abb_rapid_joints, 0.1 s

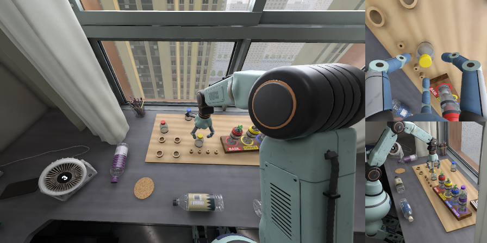R joints -13 24 97 -3 48 70, 476 115 123, 0 0 -100, 58 -81 0, 71, tips 0 -44 147, 38 22 147, -38 22 147. Torso joints 204. Base. Camera 55 212 691, 67 1 -74, 2 -100 0
MoveAbsJ [-13.3,24.2,97.4,-3.4,48.3,69.8], vmax, fine, tool0;
g_MoveTo 71.5;
Set_thumb [0.0,-43.7,146.7];
Set_index [38.2,21.8,146.6];
Set_middle [-37.8,21.7,146.6];
Set_torso [204.2];
Set_base [0.0,0.0,0.0];

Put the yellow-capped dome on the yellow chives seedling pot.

MoveAbsJ [-13.2,26.0,98.3,-3.5,45.6,69.9], vmax, fine, tool0;
g_MoveTo 72.0;
Set_thumb [0.0,-43.8,146.7];
Set_index [38.5,21.9,146.7];
Set_middle [-37.9,21.5,146.7];
